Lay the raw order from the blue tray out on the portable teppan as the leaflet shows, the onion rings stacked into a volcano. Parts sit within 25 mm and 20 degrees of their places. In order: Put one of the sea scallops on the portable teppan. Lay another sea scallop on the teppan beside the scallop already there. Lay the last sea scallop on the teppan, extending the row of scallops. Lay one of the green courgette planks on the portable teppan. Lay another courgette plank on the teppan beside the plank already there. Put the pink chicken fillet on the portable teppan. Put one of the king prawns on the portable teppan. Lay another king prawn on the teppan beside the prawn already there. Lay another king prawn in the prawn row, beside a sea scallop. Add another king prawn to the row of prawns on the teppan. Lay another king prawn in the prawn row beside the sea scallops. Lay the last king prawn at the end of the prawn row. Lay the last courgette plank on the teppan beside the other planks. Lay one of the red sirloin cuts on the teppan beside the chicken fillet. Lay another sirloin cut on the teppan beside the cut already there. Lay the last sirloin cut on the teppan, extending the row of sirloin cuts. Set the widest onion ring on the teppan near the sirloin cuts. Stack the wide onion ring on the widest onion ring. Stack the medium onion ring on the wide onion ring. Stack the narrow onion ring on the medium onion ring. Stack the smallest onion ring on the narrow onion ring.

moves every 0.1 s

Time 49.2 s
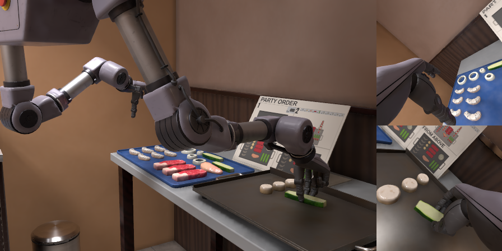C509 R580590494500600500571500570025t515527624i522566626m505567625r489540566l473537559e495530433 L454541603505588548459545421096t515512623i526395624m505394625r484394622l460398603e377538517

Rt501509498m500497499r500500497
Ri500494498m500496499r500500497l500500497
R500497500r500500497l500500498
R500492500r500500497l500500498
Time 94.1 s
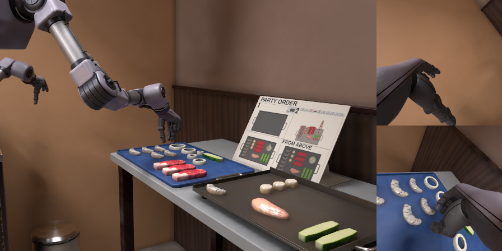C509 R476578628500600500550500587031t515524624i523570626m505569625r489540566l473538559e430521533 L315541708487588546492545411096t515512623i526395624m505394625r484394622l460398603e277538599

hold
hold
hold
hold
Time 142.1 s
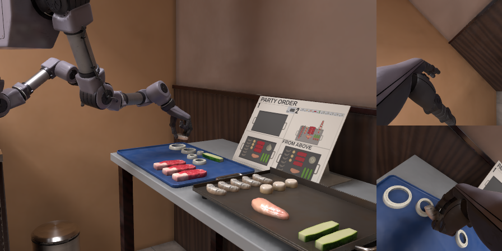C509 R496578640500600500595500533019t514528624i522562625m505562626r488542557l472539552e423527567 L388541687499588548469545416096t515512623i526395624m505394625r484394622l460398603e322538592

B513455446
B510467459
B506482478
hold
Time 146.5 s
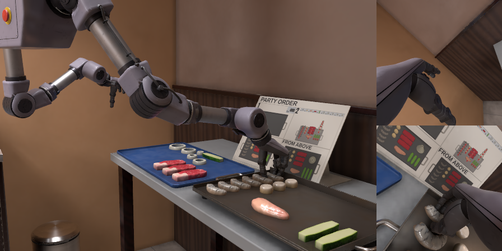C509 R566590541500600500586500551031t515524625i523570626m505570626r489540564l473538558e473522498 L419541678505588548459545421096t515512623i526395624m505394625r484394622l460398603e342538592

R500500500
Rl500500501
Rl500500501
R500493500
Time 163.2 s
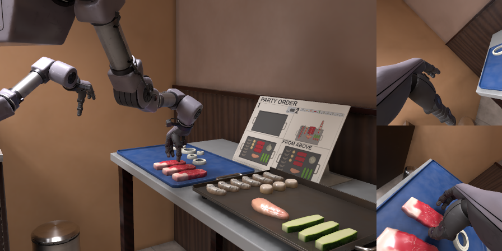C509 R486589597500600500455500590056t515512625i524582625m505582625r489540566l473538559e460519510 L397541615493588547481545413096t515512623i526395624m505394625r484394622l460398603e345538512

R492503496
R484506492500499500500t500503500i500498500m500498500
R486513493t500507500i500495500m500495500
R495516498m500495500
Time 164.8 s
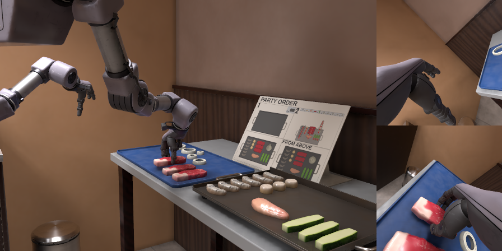C509 R481590595500600500455500589041t514520624i523576625m505576625r489540559l473538554e457521508 L397541615493588547481545413096t515512623i526395624m505394625r484394622l460398603e345539512

R499481501
Rr500501498l500501498
R500499500
hold
R501497500r500501499l500501499
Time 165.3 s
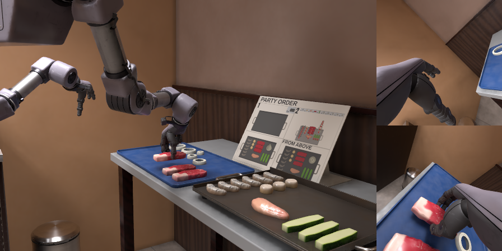C509 R481587595500600500455500589041t514520624i523576625m505576625r488541557l472539551e455522507 L397541615493588547481545413096t515512623i526395624m505394625r484394622l460398603e345538512

R504490496500503500500
R508482490500507500500
R516481478500512500500
R524484469500515500500
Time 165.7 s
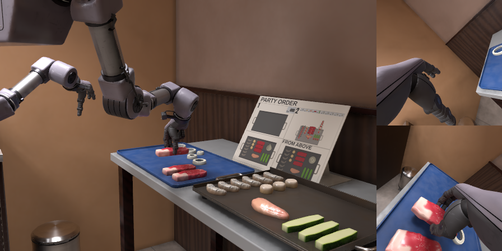C509 R485580591500600500464500593041t514520624i523576625m505576625r488542556l472540551e454526501 L397541615493588547481545413096t515512623i526395624m505394625r484394622l460398603e345538512

R529490462500516500500
R532494459500516500500
R533497458500515500500
R533499457500515500500
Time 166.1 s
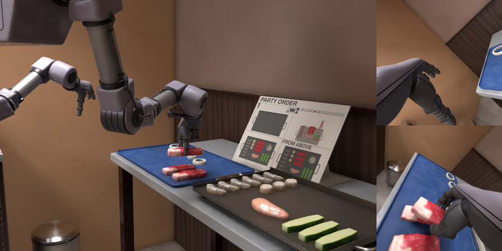C509 R498577573500600501486500599041t515520624i523576625m505576625r488542556l472540551e457533485 L397541615493588547481545413096t515512623i526395624m505394625r484394622l460398603e345538512

R533499458500516500500
R532499458499515500500
R534499457499515500500
R533499458500515500500
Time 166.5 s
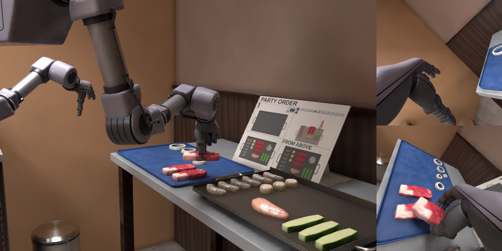C509 R512577555500600500509500600041t514520624i523576625m505576625r488542556l472540551e464536466 L397541615493588547481545413096t515512623i526395624m505394625r484394622l460398603e345538512

R532499458500516500500
R533499458500516500500
R534499457500516500500
R534498457500515500500
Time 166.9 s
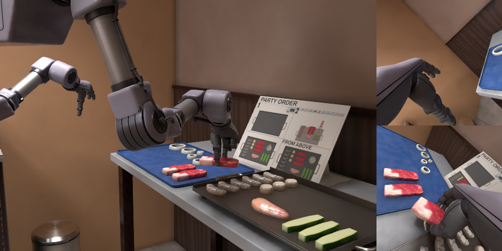C509 R526577537500600500532500595041t514520624i523576625m505576625r488542556l472540551e474533446 L397541615493588547481545413096t515512623i526395624m505394625r484394622l460398603e345538512

R533498458500515500500
R533499457499516500500
R532499458499516500500
R533499458500515499500
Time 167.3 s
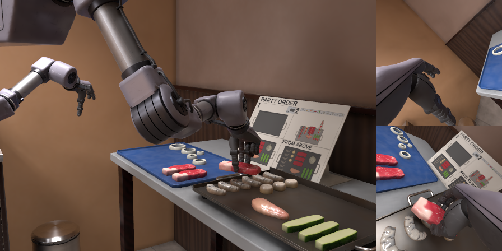C509 R539576518499600500553500585041t514520624i523576625m505576625r488542556l472540551e485523428 L397541615493588547481545413096t515512623i526395624m505394625r484394622l460398603e345538512

R533499458500515499500
R533499457500516500500
R533501458500516500500
R532504458500516500500
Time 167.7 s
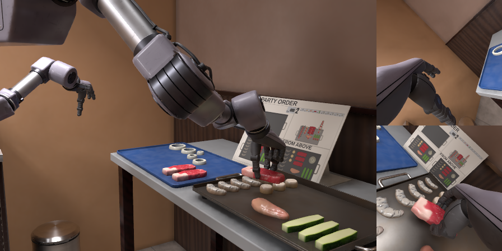C509 R553576500500600500571500570041t515520624i523576625m505576625r488542556l472540551e496508414 L397541615493588547481545413096t515512623i526395624m505394625r484394622l460398603e345538512

R529508462500516500500
R526513466500515500500
R519518477500511499500
R512521485499508499500
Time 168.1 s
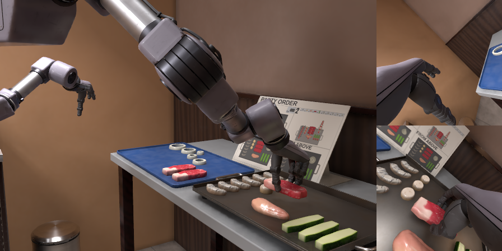C509 R564581486500600500584500555041t514520624i523576625m505576625r488542556l472540551e498503411 L397541615493588547481545413096t515512623i526395624m505394625r484394622l460398603e345538512

R504521493
R501517498
R500512500500500500500
R500508501t501509498i500495499m500495499
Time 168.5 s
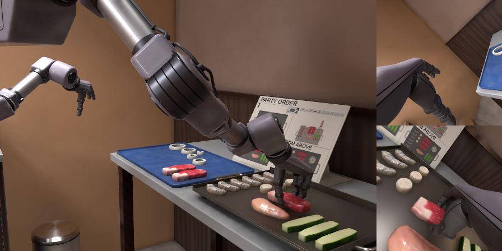C509 R565589484500600500586500552041t514520624i523576625m505576625r488542556l472540551e493510415 L397541615493588547481545413096t515512623i526395624m505394625r484394622l460398603e345538512

R500504500t500503500i500498500m500498500
R501501501t500499500i500501500m500501500
hold
R500500500i500501500m500501500
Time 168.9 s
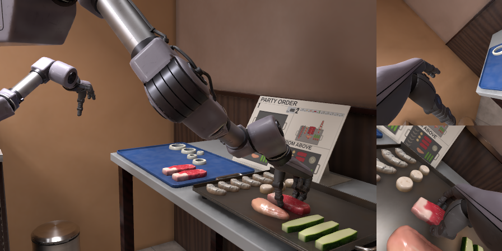C509 R566590484500600500586500551045t514517624i523577625m505577625r488542556l472540551e493511416 L397541615493588547481545413096t515512623i526395624m505394625r484394622l460398603e345538512

Rt501500500i500501500m500501500
Rt500499500i500501500m500501500
Ri500501500
hold
R500494500
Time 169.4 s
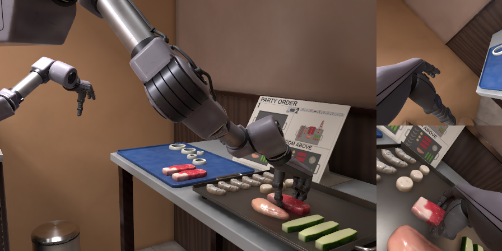C509 R565590484500600500586500551047t514517624i523579625m505578625r488542556l472540551e493511416 L397541615493588547481545413096t515512623i526395624m505394625r484394622l460398603e345538512

R500481500t500499500i500499500m500499500r500499504l500498503
R496473506500497500500i500499500r500499505l500499504
R488475516500491500500r500498506l501498505
R479482528500486500500t501496500i500503500m500504500r500499505l500499505
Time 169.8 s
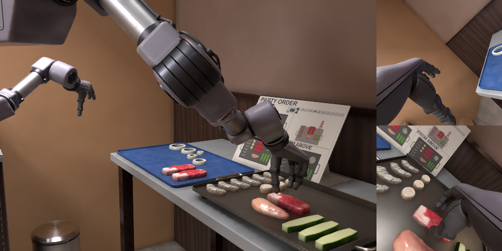C509 R562580489500600500581500559047t514516624i523578625m505578625r489540562l473538556e497504411 L397541615493588547481545413096t515512623i526395624m505394625r484394622l460398603e345538512

R472489537500483500500t501495500i500504500m500505500r500499504l500499504
R469495542500482500500r500500503
R467498544500481501500t500498500l500500502
R467499545500481501500i500501500l500500501
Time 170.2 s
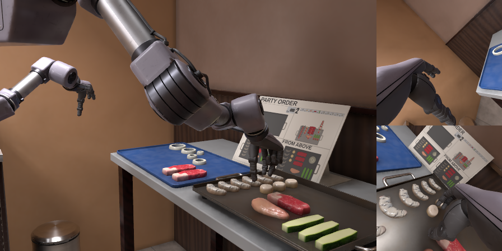C509 R549578507500600500562500578056t515511624i524582625m505582625r489540565l473538559e493513418 L397541615493588547481545413096t515512623i526395624m505394625r484394622l460398603e345539512

R467499544500481500500
R467499545501481500500
R467498545501480500500
R468498544500481500500
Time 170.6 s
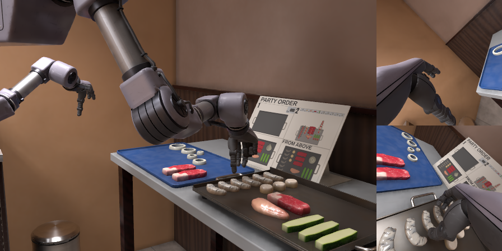C509 R535577526501600500538499593056t515511624i524582625m505582625r489540566l473538559e484525432 L397541615493588547481546413096t515512623i526395624m505394625r484394622l460398603e345539512

R468499544500481500500
R466499545500481501500
R468498544500481500500
R467498545500481500500
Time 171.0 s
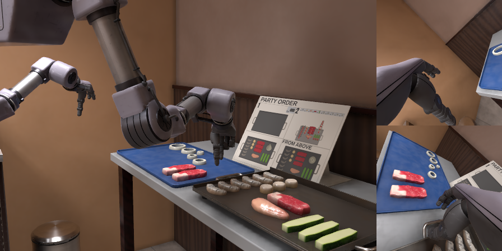C509 R521576545501600500510500599056t515511624i524582625m505582625r489540566l473538559e475533452 L397541615493588547481545413096t515512623i526395624m505394625r484394622l460398603e345539512

R467499544500481500500
R467500544500481500500
R467500544500481500500
R469503543500481500500
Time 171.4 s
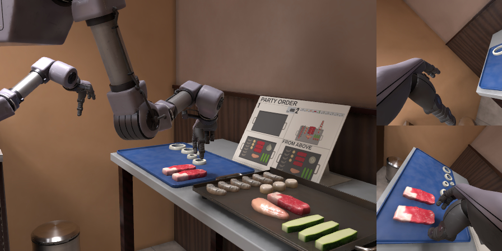C509 R507577564501600500482500598056t515511624i524582625m505582625r489540566l473538559e467534474 L397541615493588547481546413096t515512623i526395624m505394625r484394622l460398603e345539512

R470507541500481501500
R474512535500482500500
R478517529500483500500
R484521520500487500500
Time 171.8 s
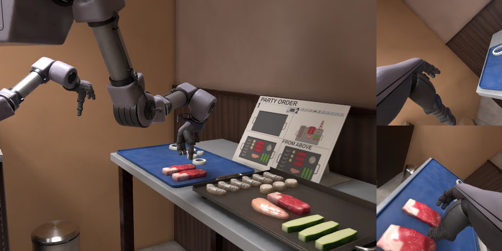C509 R496583579500600500457500590056t515511624i524582625m505582625r489540566l473538559e463529492 L397541615493588547481546413096t515512623i526395624m505394625r484394622l460398603e345539512

R491523512500491500500
R496519505500495500500
R499510502
hold
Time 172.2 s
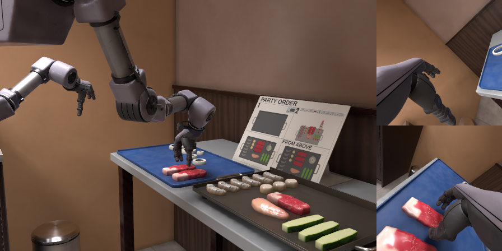C509 R495589581500600500451500587056t515511624i524582625m505582625r489540566l473538559e464527497 L397541615493588547481545413096t515512623i526395624m505394625r484394622l460398603e345538512

hold
hold
R492503495500499500500
R485507491t500502500i500498500m500498500
R487513493500499500500t500505500i500495500m500495500
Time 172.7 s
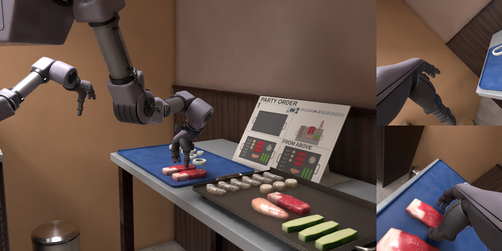C509 R492590579500600500451500587056t515511624i524582625m505582625r489540566l473538559e461528495 L397541615493588547481545413096t515512623i526395624m505394625r484394622l460398603e345538512

R495516498t500505500
R501512501t500505500i500495500m500495500
R501506500t500504500i500495500m500495500
R500503499t500504500i500495500m500495500
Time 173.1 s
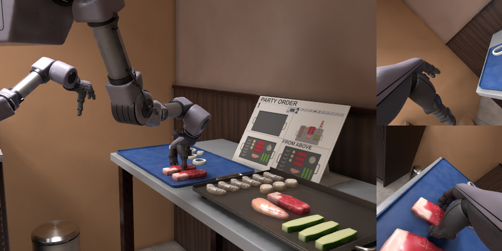C509 R491595579500600500450500587045t515516624i523576625m505576625r489540566l473538559e461528495 L397541615493588547481545413096t515512623i526395624m505394625r484394622l460398603e345538512

Rt500502500i500499500m500499500
Rt500507499i500498499m500499499r500500499l500500499
Rt501512498i500496499m500496499r500500497l500500497
Rt501513498i500495499m500495499
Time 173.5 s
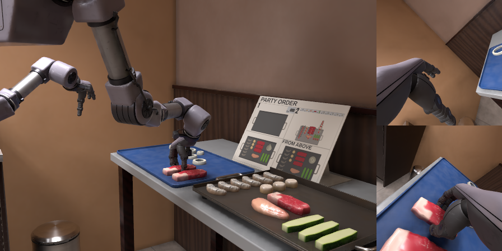C509 R491595579500600500450500587043t515518624i523576625m505575625r489540564l473538557e461528495 L397541615493588547481545413096t515512623i526395624m505394625r484394622l460398603e345538512

Rt501513498i499493499m500493499r500500497l500500498
R500497500r500500497l500500498
R500492500l500500498
R500481501r500500497l500500498
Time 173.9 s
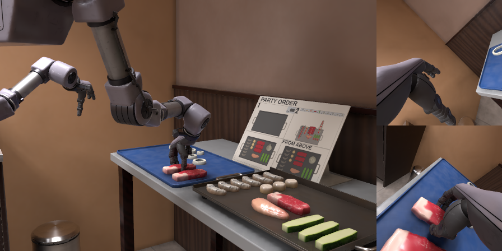C509 R491593579500600500450500587041t515518624i523575625m505574625r489540560l473538555e461529495 L397541615493588547481545413096t515512623i526395624m505394625r484394622l460398603e345539512

R500474501
R500481500r500501497l500501498
hold
R500499500
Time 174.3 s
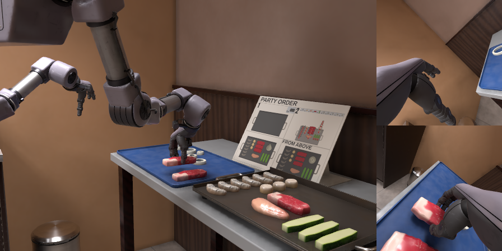C509 R490587579500600500450500587041t515518624i523575625m505574625r488541557l473539553e460529494 L397541615493588547481545413096t515512623i526395624m505394625r484394622l460398603e345539512

Rr500501499l500501498
hold
hold
R503491496500504500500
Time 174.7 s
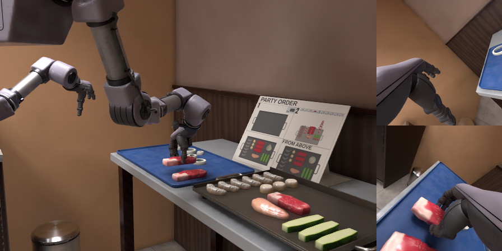C509 R491586579500600500451500587041t515518624i523575625m505574625r488542556l472539551e460529494 L397541615493588547481545413096t515512623i526395624m505394625r484394622l460398603e345538512

R508482492500508500500
R517481483500512500500
R525485477500515500500
R532489469500517500500
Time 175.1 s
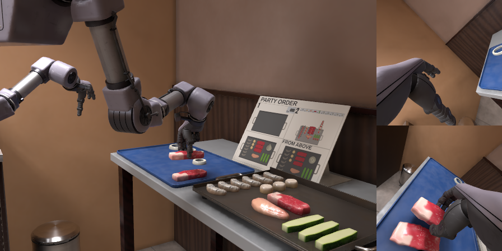C509 R499579571500600500469500595041t515518624i523575625m505574625r488542556l472540551e461532486 L397541615493588547481545413096t515512623i526395624m505394625r484394622l460398603e345538512

R536492465500518500500
R537496464500517500500
R538498463500517500500
R539499463500518500500
